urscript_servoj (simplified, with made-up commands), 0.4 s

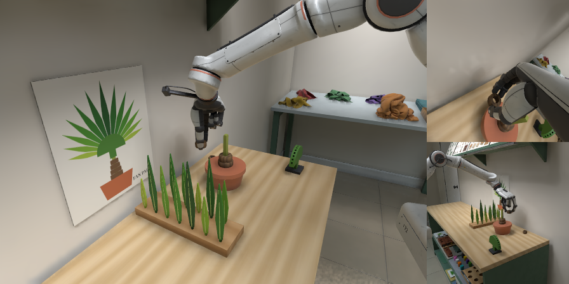R joints 15 41 76 -59 58 71, 748 -294 963, 4 -1 -100, 24 -97 2, 34, tips 21 37 177, 34 93 179, 9 92 178, -14 61 80, -31 60 72. Torso joints 539. Base. Camera 490 480 1315, 24 -88 -40, -96 -26 -1
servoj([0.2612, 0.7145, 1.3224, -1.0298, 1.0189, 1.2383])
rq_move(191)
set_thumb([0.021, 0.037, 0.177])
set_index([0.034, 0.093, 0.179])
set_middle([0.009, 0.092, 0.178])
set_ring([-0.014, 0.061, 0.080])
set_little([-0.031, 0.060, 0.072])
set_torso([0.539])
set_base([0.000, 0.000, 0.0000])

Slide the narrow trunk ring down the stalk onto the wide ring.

servoj([0.2731, 0.5458, 1.4125, -1.0448, 1.2022, 1.2094])
rq_move(220)
set_thumb([0.021, 0.048, 0.175])
set_index([0.033, 0.086, 0.176])
set_middle([0.008, 0.088, 0.177])
set_little([-0.030, 0.059, 0.072])
